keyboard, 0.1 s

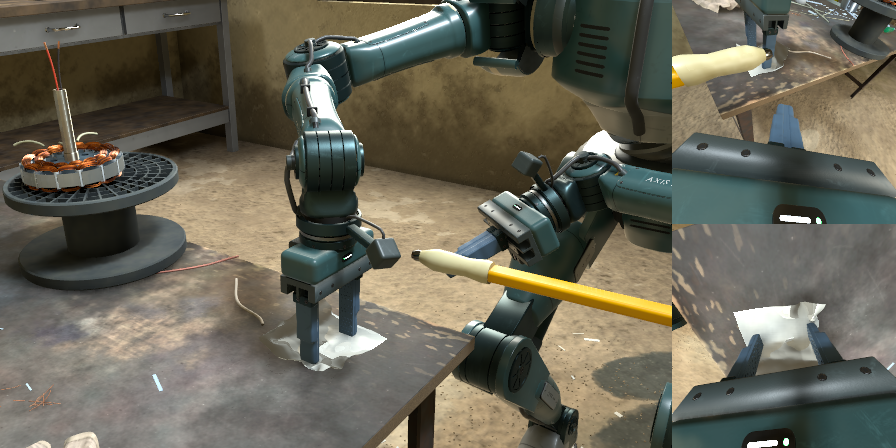R -17 418 675, -2 100 -2, -59 -3 -81, 63. L 140 386 788, -87 44 -22, -24 1 97, 0. Camera 432, -1 38 92, 100 2 0

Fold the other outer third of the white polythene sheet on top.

R> a1 z4
